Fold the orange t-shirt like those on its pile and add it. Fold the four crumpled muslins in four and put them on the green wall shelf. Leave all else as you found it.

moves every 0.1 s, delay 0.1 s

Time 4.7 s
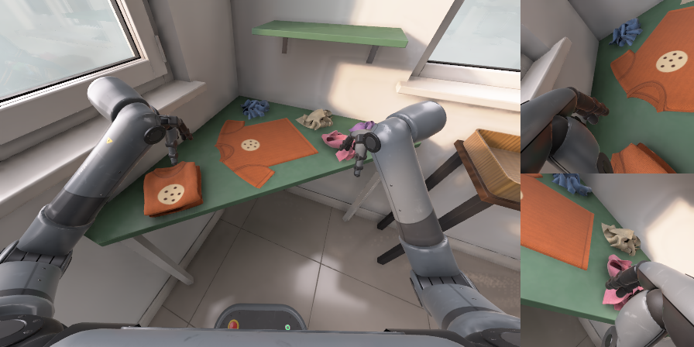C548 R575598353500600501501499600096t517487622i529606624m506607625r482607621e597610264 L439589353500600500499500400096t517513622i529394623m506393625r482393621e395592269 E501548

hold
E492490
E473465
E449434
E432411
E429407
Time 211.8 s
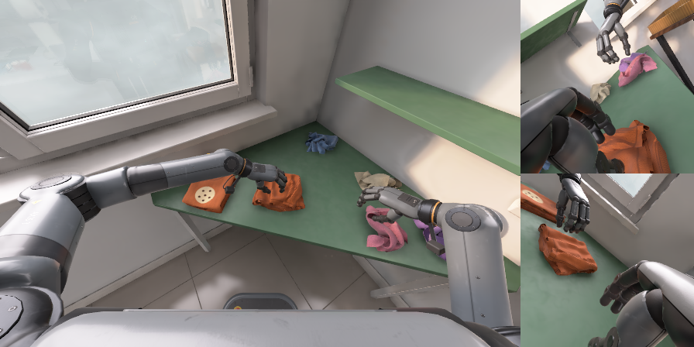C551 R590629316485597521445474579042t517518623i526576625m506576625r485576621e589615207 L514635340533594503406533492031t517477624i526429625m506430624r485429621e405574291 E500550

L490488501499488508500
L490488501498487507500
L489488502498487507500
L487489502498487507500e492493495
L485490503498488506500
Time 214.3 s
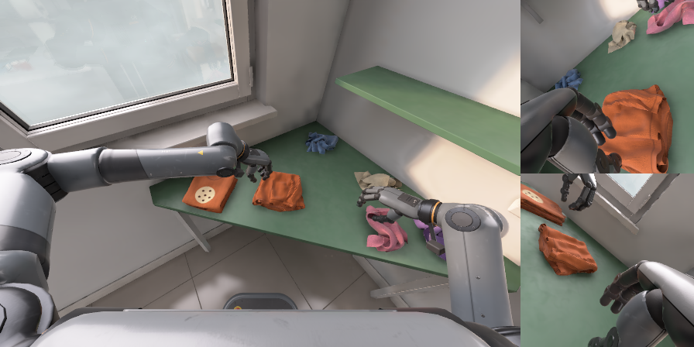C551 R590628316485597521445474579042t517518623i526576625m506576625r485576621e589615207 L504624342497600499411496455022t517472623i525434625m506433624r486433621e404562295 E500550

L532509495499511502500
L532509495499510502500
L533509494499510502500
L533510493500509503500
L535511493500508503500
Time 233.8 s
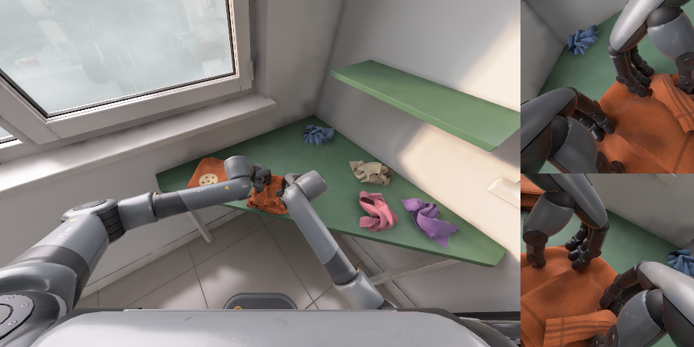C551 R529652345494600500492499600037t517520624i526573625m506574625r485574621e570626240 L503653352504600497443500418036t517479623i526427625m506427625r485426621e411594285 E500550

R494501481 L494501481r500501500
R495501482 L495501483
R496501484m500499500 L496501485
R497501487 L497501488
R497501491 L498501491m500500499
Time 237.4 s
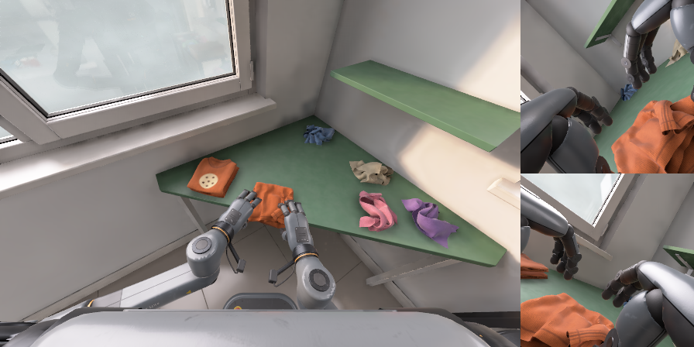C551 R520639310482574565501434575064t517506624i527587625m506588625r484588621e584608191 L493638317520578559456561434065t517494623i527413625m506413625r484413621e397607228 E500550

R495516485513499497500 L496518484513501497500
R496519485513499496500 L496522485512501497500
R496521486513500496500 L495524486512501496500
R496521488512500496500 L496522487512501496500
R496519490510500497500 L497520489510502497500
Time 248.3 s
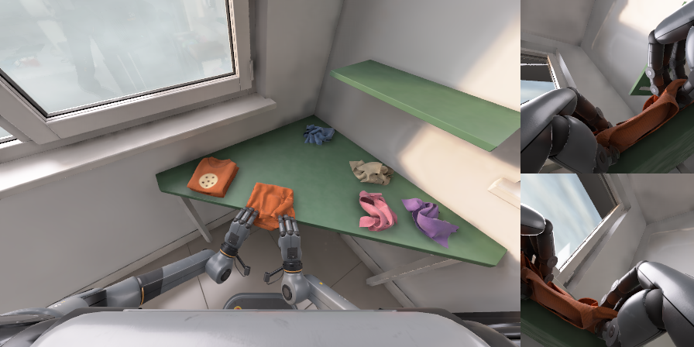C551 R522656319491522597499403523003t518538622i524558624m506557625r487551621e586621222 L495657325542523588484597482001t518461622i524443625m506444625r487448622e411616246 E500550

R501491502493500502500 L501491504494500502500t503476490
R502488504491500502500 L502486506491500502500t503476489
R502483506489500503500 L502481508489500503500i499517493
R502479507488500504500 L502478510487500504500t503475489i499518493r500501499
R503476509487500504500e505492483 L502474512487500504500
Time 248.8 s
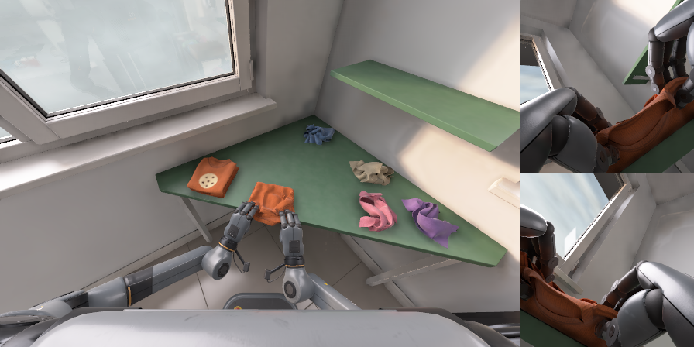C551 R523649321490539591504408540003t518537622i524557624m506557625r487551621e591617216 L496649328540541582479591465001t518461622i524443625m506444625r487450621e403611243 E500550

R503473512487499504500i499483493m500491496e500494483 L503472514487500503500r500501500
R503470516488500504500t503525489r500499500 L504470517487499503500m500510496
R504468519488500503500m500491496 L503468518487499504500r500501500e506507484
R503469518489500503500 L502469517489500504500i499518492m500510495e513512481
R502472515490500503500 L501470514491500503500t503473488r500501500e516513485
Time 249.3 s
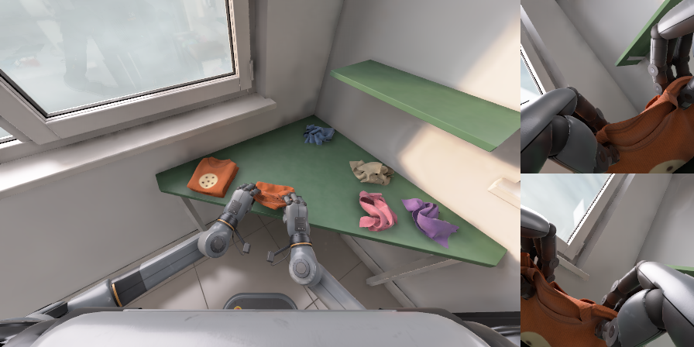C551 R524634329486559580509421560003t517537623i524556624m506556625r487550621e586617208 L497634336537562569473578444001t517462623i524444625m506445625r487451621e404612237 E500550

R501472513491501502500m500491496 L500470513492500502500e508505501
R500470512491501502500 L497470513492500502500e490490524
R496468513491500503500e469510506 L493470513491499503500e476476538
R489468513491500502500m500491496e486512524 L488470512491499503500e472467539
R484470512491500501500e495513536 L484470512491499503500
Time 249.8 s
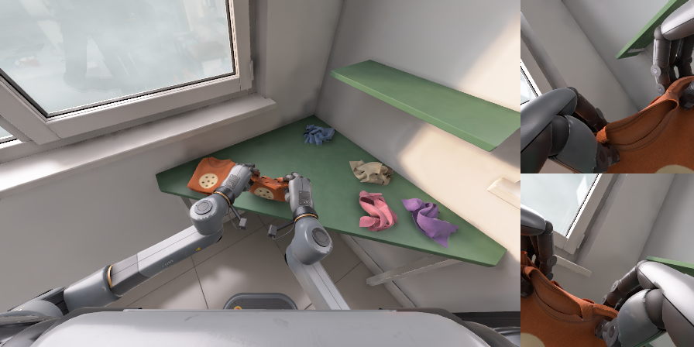C551 R522618336483570569513432572003t517536623i524556624m506556624r487550621e570622209 L495618343535573558471568432001t517462623i524444625m506445625r487452621e398605249 E500550

R481473510492500501500e500512544 L481471512492499503500
R479476509494500501500e498510544 L479475510494500502500
R477483507496500501500e496506538 L477482508496500501500
R475488505497500501500e498504536 L474488507498499501500
R472491503e501501538 L471491505499499501500
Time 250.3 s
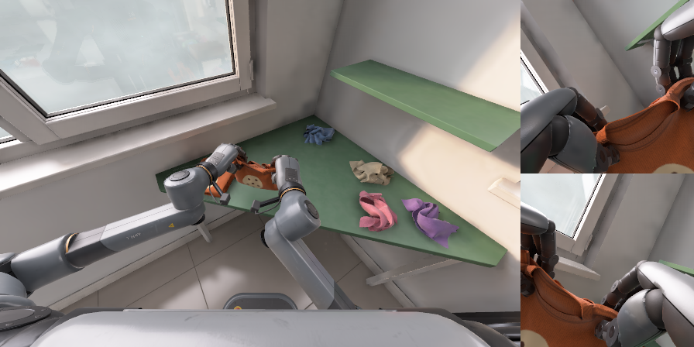C551 R510607340481576562515440579003t517536623i524556624m506556624r487550621e568626230 L483607347532580551469560426001t517462623i524444625m506445625r487452621e386587255 E500550

R470492502499500500500i499483493e501499539 L469493502
R467494501499499500500e499497540 L467493501499500500500
R465495499499499500500t503527488m500491496e496496540 L464495500
R464495499499500500500e493494541 L462496499499500500500
R464496499e490491540 L463497499
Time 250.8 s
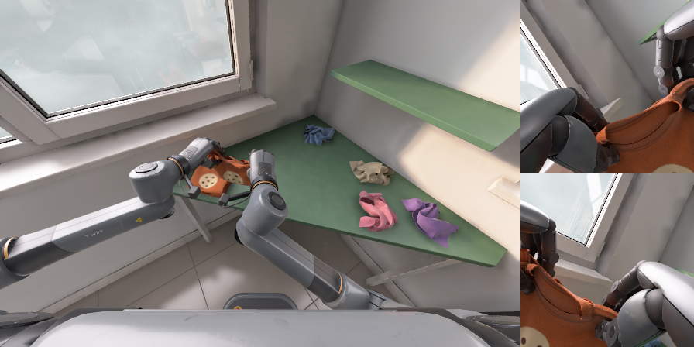C551 R492603340481577561515441579003t517536623i524556624m506556624r487550621e566625252 L465603347532581549469558425001t517462623i524444625m506445625r487452621e378573244 E500550

R464497499498500500500r500499500e488489539 L464497500499499501500
R465499499498499501500e487488537 L464499500
R466500499e486487533 L465500500499500500500
R467501499498500500500e480489524 L466502500499500500500
R467502499 L466503500498500501500
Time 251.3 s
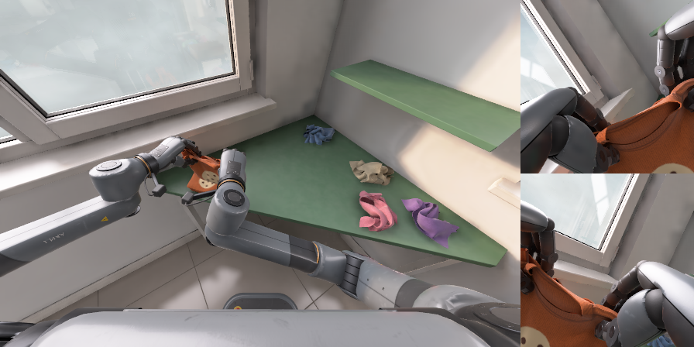C551 R473603340481578559515443581003t517536623i524555624m506556624r487549621e558618270 L446603347531582548468557424001t517463623i524444625m506445625r487452621e376566232 E500550

R468503499498499500500 L467504500
R471503500 L470503500
R476503500499500501500 L476503500499499500500
R483503500499500501500e488494507 L483503500
R490502500e495494509 L489502500499500501500
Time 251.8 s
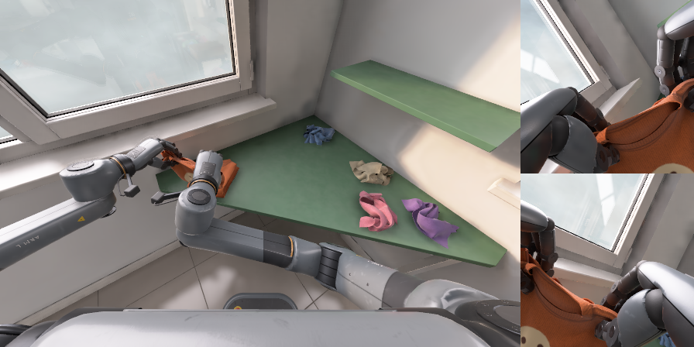C551 R459605339480580557516445582003t517536623i524555624m506556624r487549621e546616273 L432605347531583546468555423001t517463623i524445625m506446625r487452621e376563226 E500550

R496501500 L495501500
hold
L500500500
hold
hold
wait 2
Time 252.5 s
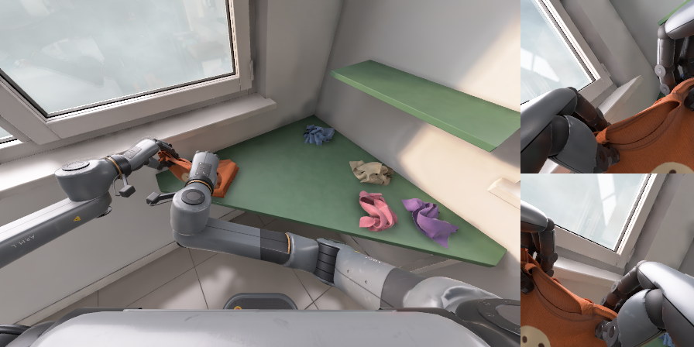C551 R457605339480580557516445582003t517536623i524555624m506556624r487549621e546615274 L430605347530583546468554422001t517463623i524445625m506446625r487452621e376563226 E500550

R501500502498499500500e501498504 L500500502498500500500
R501501504495499501500e502496507 L501501504495499501500
R502503507493499502500m500491496e503495509 L501503506493499502500
R503505509491499502500e502496506 L502504508491499502500
R503505508491499502500e500498503 L503505508492499502500
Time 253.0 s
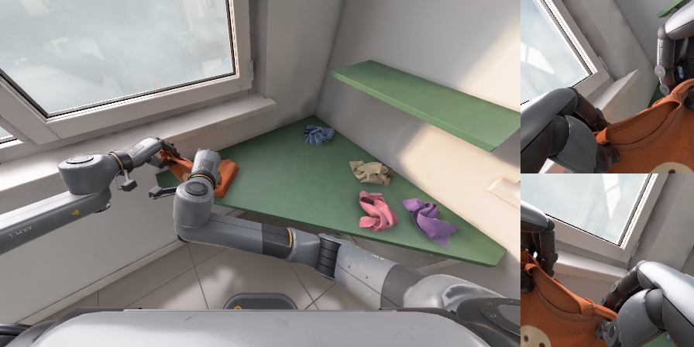C551 R458607342478584549516453587003t517536623i524555624m506556624r487549621e547613277 L431607349528588538468546417001t517463623i524445625m506446625r487452621e375553233 E500550

R502505507493499502500 L502504507493499502500
R502505506494500502500e501499503 L503505506493500502500
R502505506494500502500e502496506 L502504507494500502500
R502506507495500501500e504496507 L501505507495500502500
R502506506495500501500e504496506 L501506506496500502500
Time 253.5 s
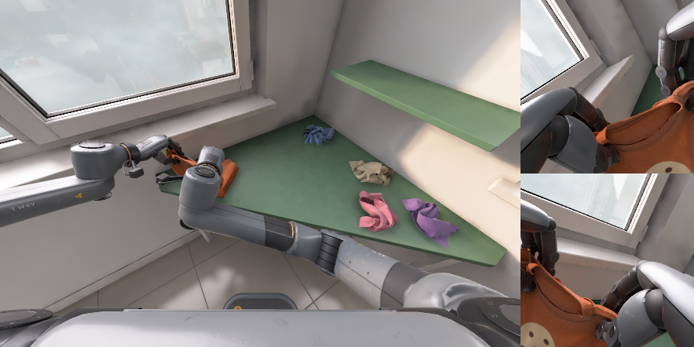C551 R459610345474589539517464592003t516536623i524555624m506555624r487549621e547612279 L432610352525593527467535412001t517463623i524445625m506446625r487452621e376542244 E500550

R502506505495500501500e504497506 L501505505496500501500
R502506505496500501500e504497505 L501505505496500501500e503492511
R503507508496500501500e506495508 L502506508496500502500
R504507512496500501500e509491513 L504509511495500502500
R504507516496499501500e510488516 L505507516496500502500
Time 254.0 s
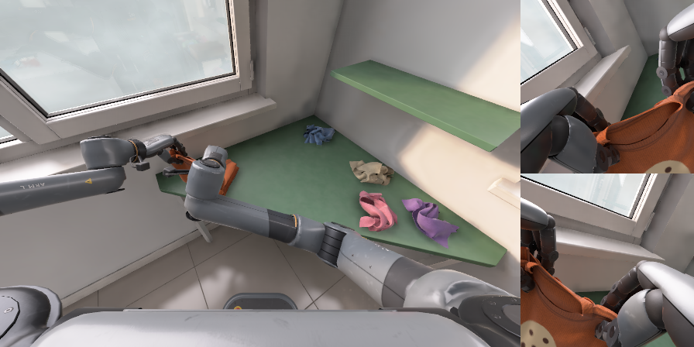C551 R460614349473591532517472595003t516536623i524555624m506555624r487549621e550609284 L432614357524595520467527410001t517463623i524445625m506446625r487452621e378538252 E500550

R505507519496499501500e511487516 L505507518496500502500
R505507518e510486516 L504506518
R505507517498500500500e508489512 L505506518498500501500
R505507516e504494507 L505507517
R504509515e503497503 L504508516
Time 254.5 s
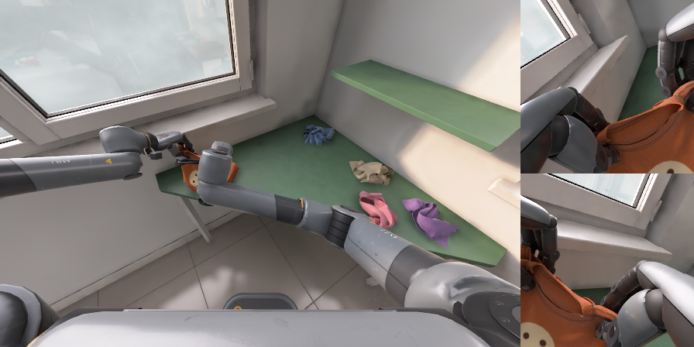C551 R462617359472592527517477596003t516536623i524555624m506555624r487549621e554603290 L435618366522596515466522409001t517463623i524445625m506446625r487452621e382538264 E500550

R505511515 L504510515
R504511514 L504511514
R504511513 L504511513
R504511511 L503510511
R503509508 L502508509
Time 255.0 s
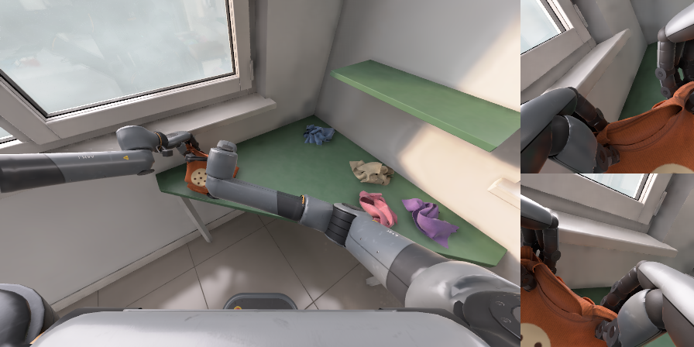C551 R464624366472592527517477596003t516536623i524555624m506555624r487549621e555603291 L437624373522596515466522408001t517463623i524445625m506446625r487452621e384544271 E500550

R502507505 L502506506
R501504503 L501504503
hold
hold
hold
hold
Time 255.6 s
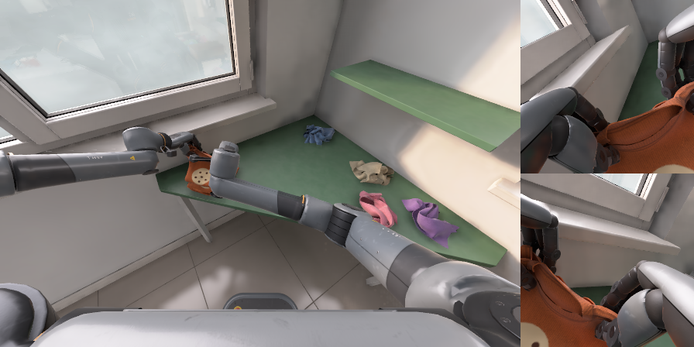C551 R465626368472592527517477596003t516536623i524555624m506555624r487549621e555603291 L437626375522596515466522408001t517463623i524445625m506446625r487452621e385546273 E500550

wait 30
R501501501500500501500 L501501501501500501500
R502503503500500502500 L502503503501500502500
R503506505501500503500 L503507505501500504500
R503509506502499503500 L504508506502500505500
R504512507502499503500 L504510507503500505500
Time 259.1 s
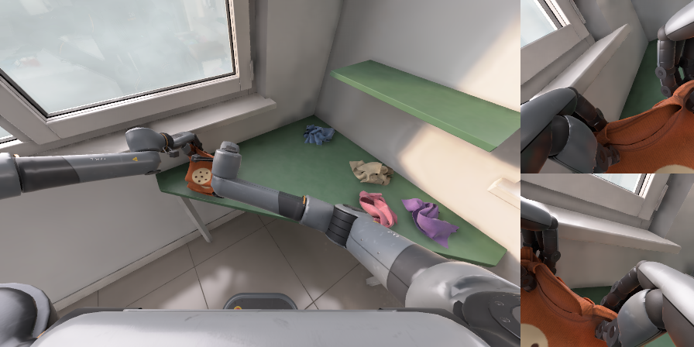C551 R466627370469591528518476596003t516536623i524555624m506555624r487549621e556604290 L438628377518597517465522409001t517463623i524445625m506446625r487452621e385550274 E500550

R505512507502500503500 L504511508504499505500
R505512508502500503500 L505512508504499505500
R504512508502499503500 L505513507503500505500
R504512507502499502500 L504511507503500504500
R503511505502500501500e503500500 L503510506503500503500
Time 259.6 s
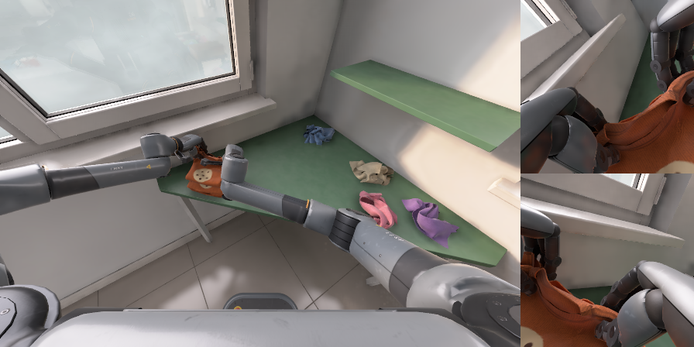C551 R467634374464588531518474595003t516536623i524555624m506555624r487549621e558606288 L440634381509597522464524410001t517463623i524445625m506446625r487452621e387560277 E500550

R502507503502500500500 L502507504
R501504503 L502505503502500501500
L501503501
R500501500
hold
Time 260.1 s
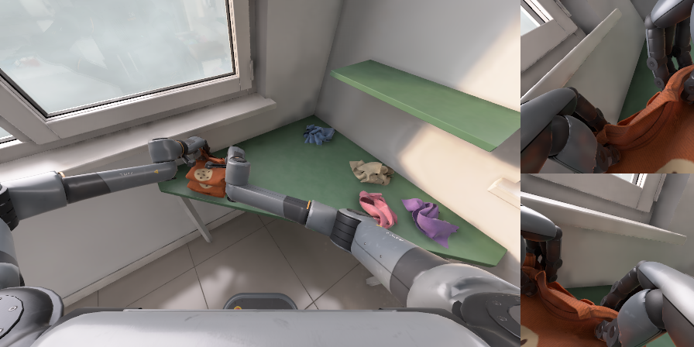C551 R468637376464587533518472594003t516536623i524555624m506555624r487549621e559605288 L441637383506596526463526411001t517463623i524445625m506446625r487452621e388564277 E500550

hold
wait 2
R500496499 L499497499499500500500
R500492497 L499493498499501499500
R499488496499500499500 L498488496499501498500
R498486494 L497485493498500497500
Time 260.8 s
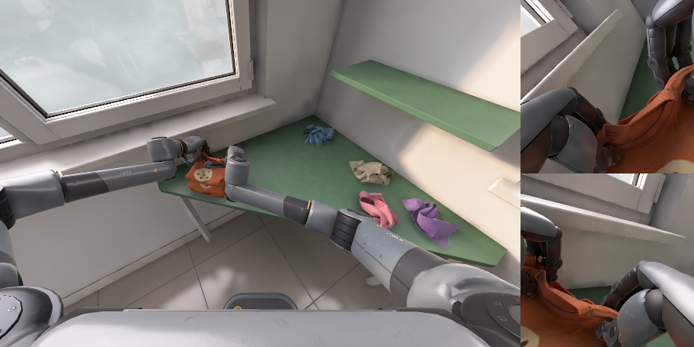C551 R468635375464587533518472594003t516536623i524555624m506555624r487549621e559605288 L441635382508597525463526411001t517463623i524445625m506446625r487452621e387561276 E500550

R497482492499500498500 L496482492497500497500
R498481490 L496480491498500496500
R497479489499500498500 L497480490498500496500
R497480489499501497500 L497481489498501497500
R497480489e498495505 L496480489499501497500
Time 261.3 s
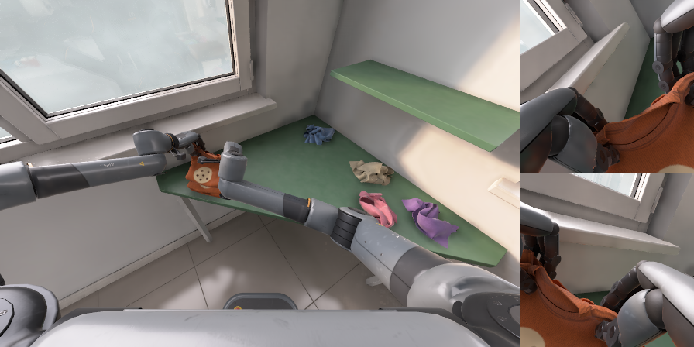C551 R467625370467589531517473595003t516536623i524555624m506555624r487549621e558604290 L439625377514597521465525410001t517463623i524445625m506446625r487452621e384550272 E500550

R497480488500500498500 L495480487500501497500
R497480487500500497500 L496481486500501497500
R496481486500501497500 L496482486500501498500
R496482485501501497500 L496482486501500498500
R497484485501500498500 L496484485501500497500
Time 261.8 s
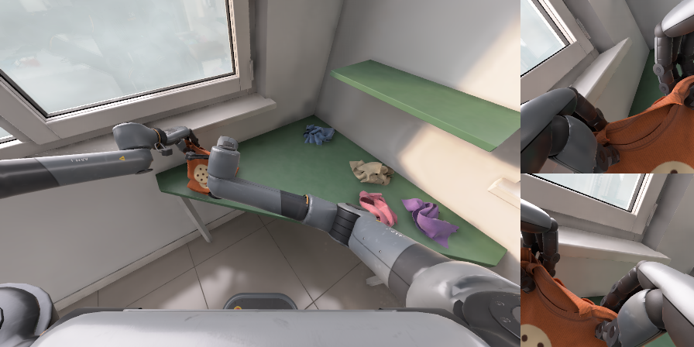C551 R465615363471590532518472594003t516536623i524555624m506555624r487549621e556602291 L437615370519596521464527411001t517463623i524445625m506446625r487452621e381543264 E500550

R496486483501500499500 L495486483
R496488482501500499500 L495487483501501498500
R496488481502500499500 L495489481502501498500
R495489480502500499500e498500500 L495491479
R495492479e498500500 L494492479501500499500
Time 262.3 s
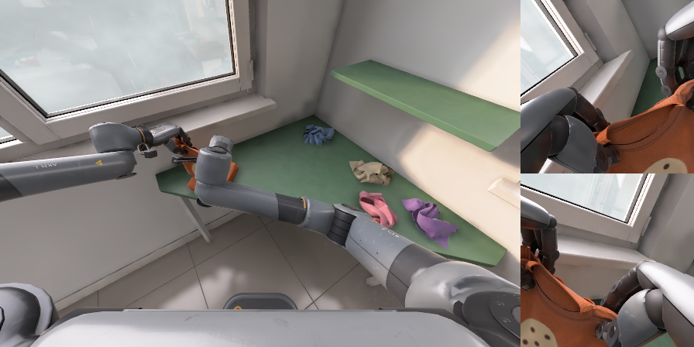C551 R463608354473590535517468593003t516536623i524555624m506555624r487549621e554603290 L435608361523594524465531412001t517463623i524445625m506446625r487452621e378538252 E500550

R495494479501500499500 L495494479
R496498482 L495499482501500499500
R496502485 L495502486
R496504487 L495505486
R498508491499500500500 L497509490499500500500
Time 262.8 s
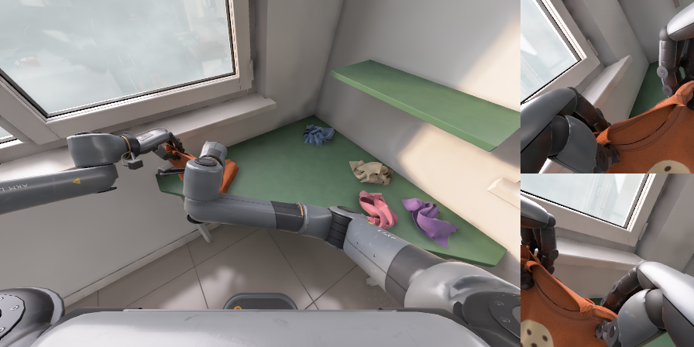C551 R460606344474589537517467593003t516536623i524555624m506555624r487549621e553605289 L432606352524594525465533412001t517463623i524445625m506446625r487452621e378535243 E500550

R500513497497500501500 L500515496497500500500
R501515503496500501500 L501516503496500501500
R503515509495500501500 L503515509495500502500
R504514514494500502500 L504514513494500502500
R506511519494500502500e506497503 L505511518494500502500
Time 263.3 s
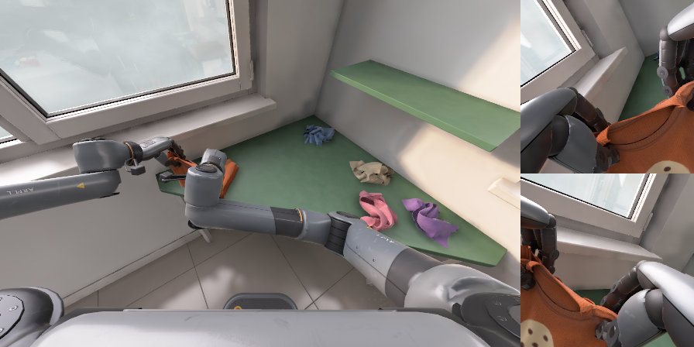C551 R460613345472591531518473595003t516536623i524555624m506555624r487549621e554607287 L432613352523595519465526410001t517463623i524445625m506446625r487452621e378537250 E500550

R506509521495499501500 L506509521495500502500
R506509522496499501500 L507509521496500502500
R506510521496500501500 L506510520496500502500
R506512519496500501500e507493508 L505511519497500502500
R505513517497500502500e510490511 L504512518497500503500
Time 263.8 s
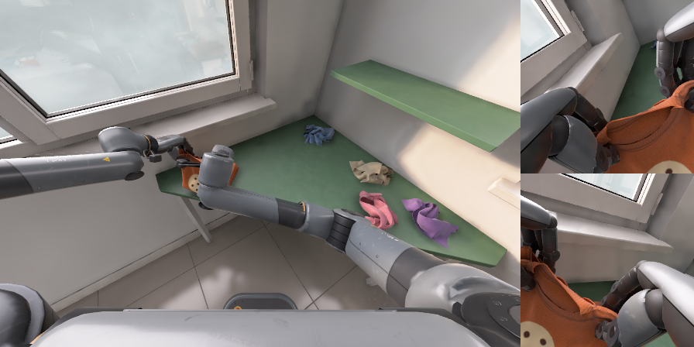C551 R463619355470593522518482597003t516536623i524555624m506555624r487549621e556604290 L436619362521597510464517408001t517463623i524445625m506446625r487452621e382539264 E500550

R504512515497500502500e507493507 L504512515497500503500
R503511512 L503510513498499503500
R502508509499500501500 L502507509
R501505505499499501500 L500505505500500501500
R501503502 L500502502
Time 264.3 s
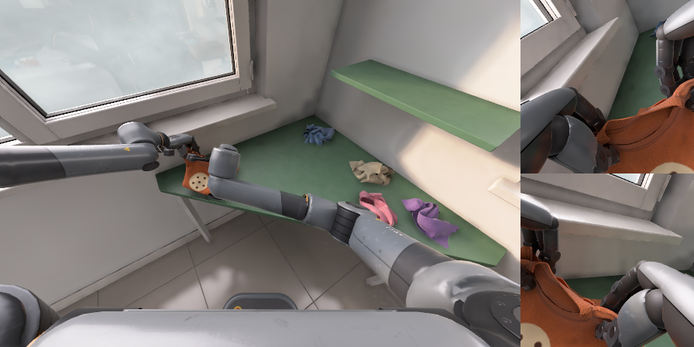C551 R464625362468593519518487597003t516536623i524555624m506555624r487549621e557602291 L437625369517598506464512407001t517463623i524445625m506446625r487452621e385541272 E500550

hold
hold
hold
R501501501 L500501501500500501500
R501503503499501501500 L501503503499500502500
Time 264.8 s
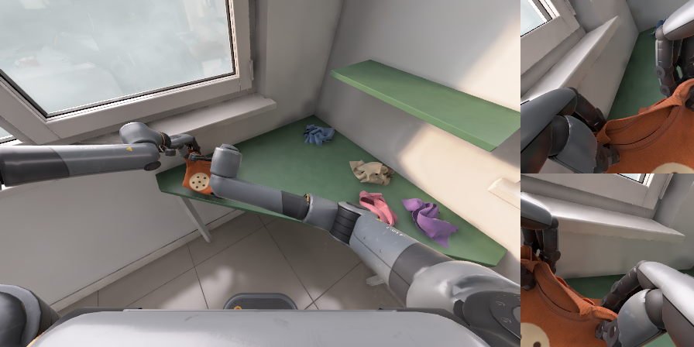C551 R465626363467593518517487598003t516536623i524555624m506555624r487549621e558602291 L437626370516599506464512408001t517463623i524445625m506446625r487452621e385542272 E500550

R502506505498501502500 L502506506499499502500
R502507506498500502500 L503508507499499503500
R503510508498500502500 L503509508498500504500
R503511509497500503500 L503510509498500504500e510502516
R503512508497500503500 L503511509498499504500
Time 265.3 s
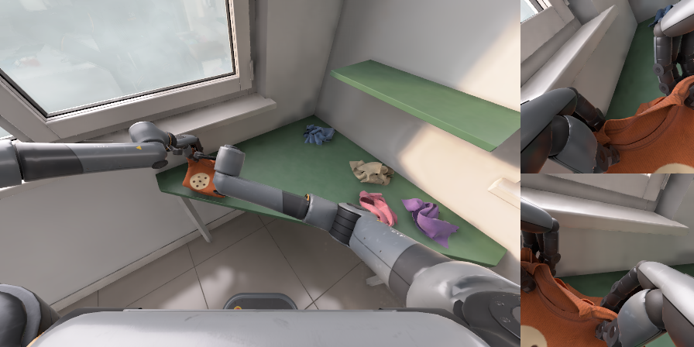C551 R466630366464592515519492598003t516536623i524555624m506555624r487549621e558603291 L438630373510599503464507407001t517463623i524445625m506446625r487452621e388543278 E500550

R503512508497500503500 L503512509498500504500
R503511507498500503500 L503511507498500504500
R503509506498500503500 L502509506498500504500
R502507504 L501507504
R501505503499500501500 L501504503499500502500
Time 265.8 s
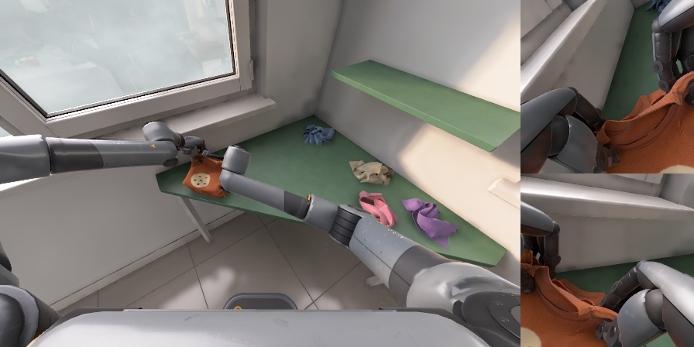C551 R467636370459591511519497598003t516535623i524555624m506555624r487549621e558604290 L439636377504600500464501407001t517463623i524445625m506446625r487452621e392546284 E500550

L500502502
hold
hold
hold
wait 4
R501500501t504525490i499487495m500493497r500502500 L500500499501500500500t503475489i499515494m500507496r500499500
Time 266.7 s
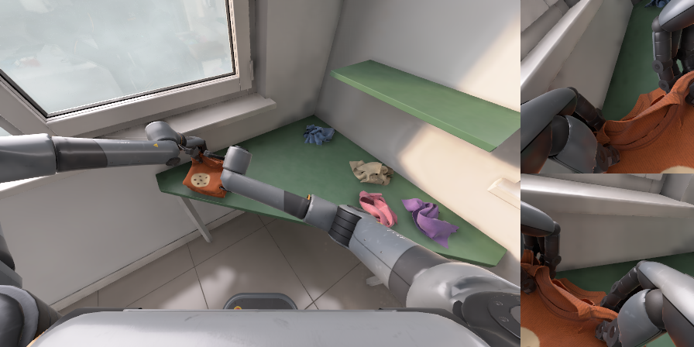C551 R467637370459591511519497598003t516535623i524555624m506555624r487549621e558604290 L439637378503600499464500407001t517463623i524445625m506446625r487452621e393546285 E500550

R501500503499500501500t502510496i500499499m500504500r499507500 Lt501488495i500505497m500500498r499492500
R501500503t501490500i501515501m500515501r498518501 L500499500502501500500t500504500i501493500m500491500r499486500
R501500503t501481500i501516500m500518500r498522500 L501498501503501500500t500511500i501488500m500488500r499483500
R501499504499500500500t501478501i502519500m500516500 L501499500503501499500t500513501i501488500m500489500r499489500
R501499504t500487501m500510500 L501499500r499493500
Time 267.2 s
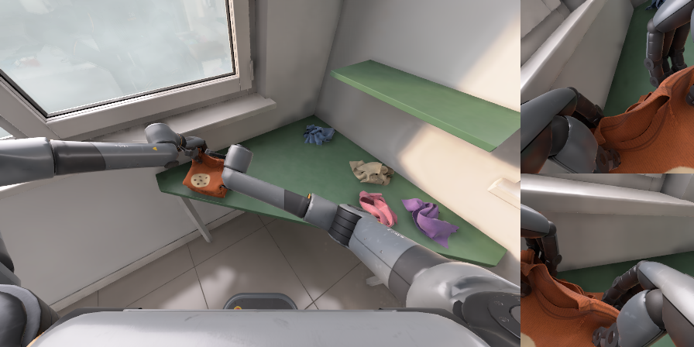C551 R467637372458590509519499598035t517520623i526571625m506573624r485570621e557603291 L439636378504600503463504407020t517471623i525434624m506434624r486435621e392547283 E500550

R501499504t500496500i501506500r499507500 L501499500502500500500t500504500i500498500m500498500
R502500505 L501498500503501500500t499500500
R502499505 L501497499503501499500t500499500
R501498504e501496504 L501496500503501499500
R502497505 L501494500503501499500
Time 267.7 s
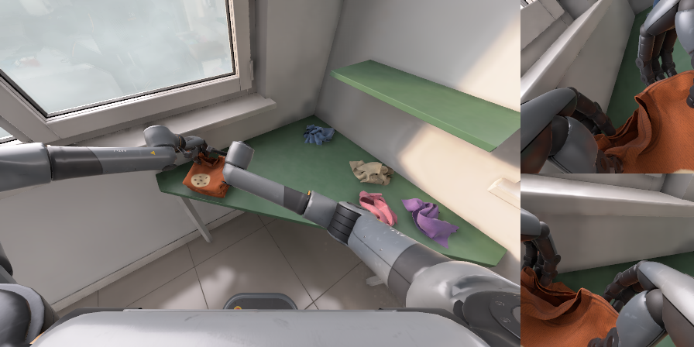C551 R468636374458590509519499598045t517516623i526577625m506577625r485577621e557602292 L440635378504600508462509408025t517474623i525432624m506432624r486432621e390549282 E500550

R503496506 L501493500503500499500
R502496506 L502492499503500500500
R502496506 L502492499503501500500
R502495506 L502491500503501499500
R503494506 L502491499503501499500
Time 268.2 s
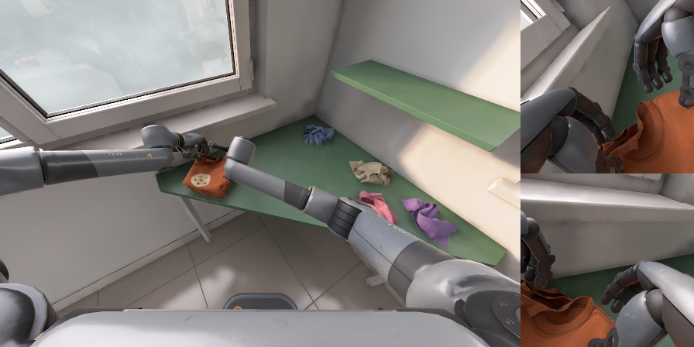C551 R469634378458590509519499598045t517516623i526577625m506577625r485577621e557600293 L441630378505599513461514409025t517474623i525432624m506432624r486432621e388549279 E500550

R503493506 L502489499503501500500
R503492506 L503488500503501500500
R504492506501500499500 L503488500503501500500
R504492506502500498500 L503488499502501500500
R504491506 L503487499502501500500
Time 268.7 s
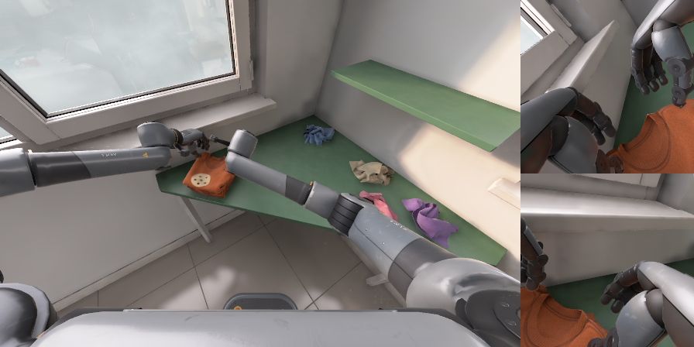C551 R471630381459591510519498598045t517516623i526577625m506577625r485577621e557598295 L442624378506598518459519411025t517474623i525432624m506432624r486432621e387548276 E500550

R504491506501500499500 L503487499502501500500
R503494504 L502491499
hold
hold
hold
R504498498501499499500 L500500500
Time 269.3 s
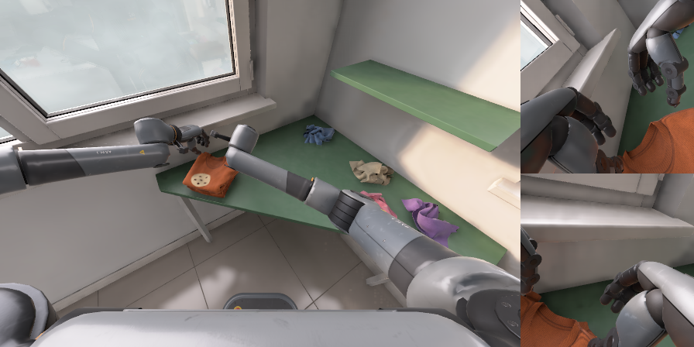C551 R472627383460591511519497598045t517516623i526577625m506577625r485577621e557597296 L443621378506598520458521411025t517474623i525432624m506432624r486432621e386547275 E500550

R509496496502497497500 L500500500
R515494494502495495500
R519492492503494494500
R524491490504492492500e528497499
R526492488504491492500e532496498
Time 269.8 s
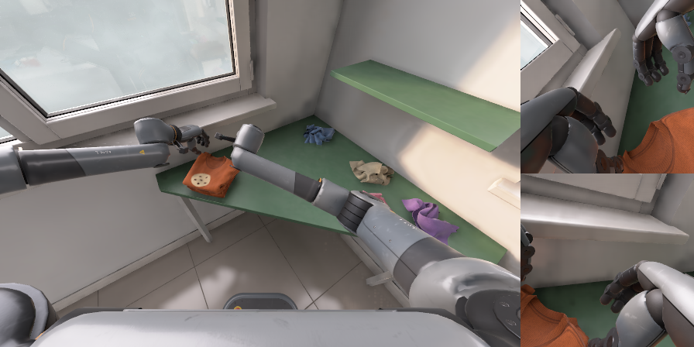C551 R479624380467594512511491599045t517516623i526577625m506577625r485577621e567597295 L443621378506598520458521411025t517474623i525432624m506432624r486432621e386547275 E500550

R528495486504491492500
R529497486504491492500
R530499485505490493500
R529501484505490494500
R529502483505489494500
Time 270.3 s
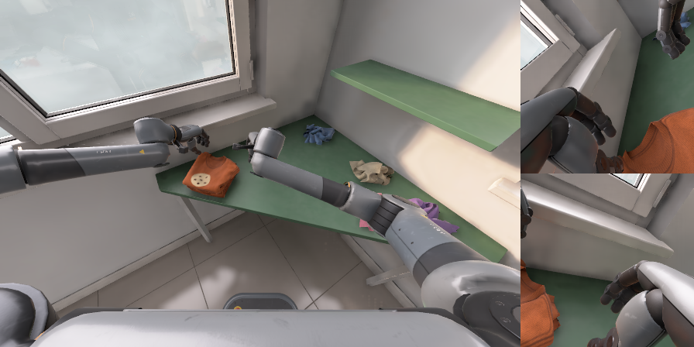C551 R496623373478596517492481598045t517516623i526577625m506577625r485577621e586596290 L443620378506598520458521411025t517474623i525432624m506432624r486432621e386547275 E500550

R530502482506489494500e537493481
R530503481506490495500e537491479
R530504479506489496500
R531507478506489496500
R531508478505489496500
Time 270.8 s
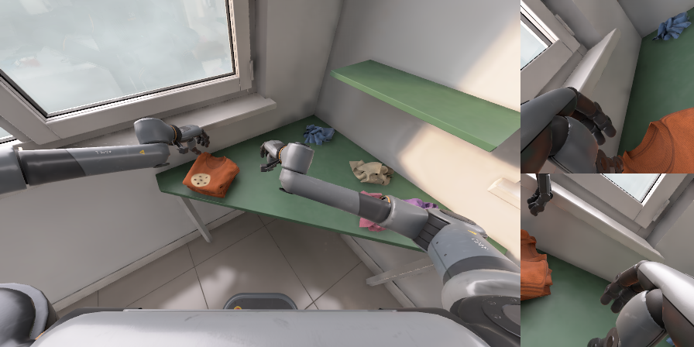C551 R512624363484596525470471591045t517516623i526577625m506577625r485577621e606592277 L443621378506598520458521411025t517474623i525432624m506432624r486432621e386547275 E500550

R527508480505490497500
R523508482504491499500
R518507486503493499500
R513505490502495499500
R506503495501497500500
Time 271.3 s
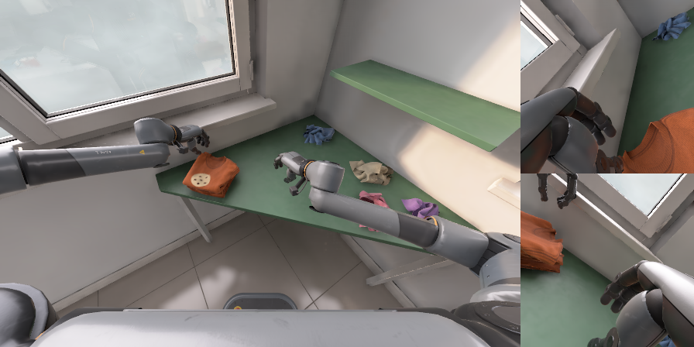C551 R525628354483594530454466582045t517516623i526577625m506577625r485577621e617587265 L443621378506598520458521411025t517474623i525432624m506432624r486432621e386547275 E500550

hold
hold
hold
R498501501501499500500t500503500i500497500m500497500r500497500
R496502501503497501500t500505500i500495500m500495500r500495500
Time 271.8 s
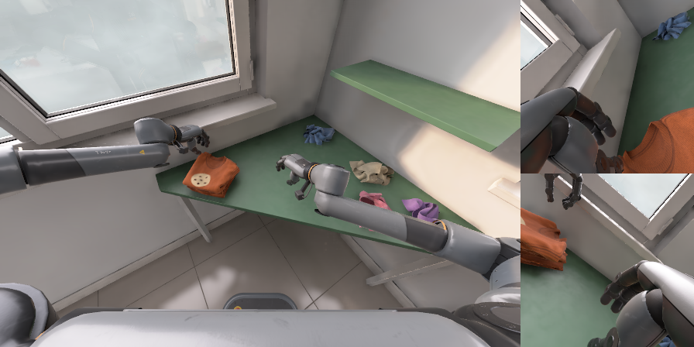C551 R526629353483594530453465581044t517516623i526577625m506577625r485577621e617587264 L443621378506598520458521411025t517474623i525432624m506432624r486432621e386547275 E500550

R493504502504495503500m500495500r500495500
R491504503505493504500t500504500i500495500m500495500r500494500
R489505504506492504500t500503500i500495500m500495500r501494500
R487507504507491505500t500503500i500495500m500495500r501494500
R486507504507490506500t500503500i500495500m500495500r501494500
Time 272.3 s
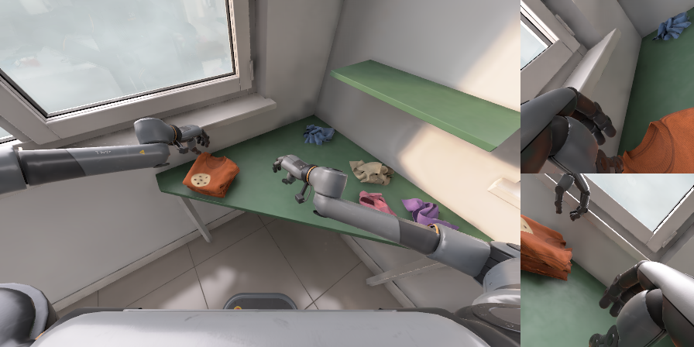C551 R521631355474590536446456571031t517522623i526569625m506569625r486568621e615592263 L443621378506598520458521411025t517474623i525432624m506432624r486432621e386547275 E500550

R487507505507490506500t500503500i500495500m500495500r501494500
R487507505507490506500t500504500i500495500m500495500r501494500
R487507505506490507500t499504500i500495500m500495500r501494500
R487507505506490507500t499504500i500495500m500495500r501494500
R487507505506490507500t500504500i500495500m500495500r501494500
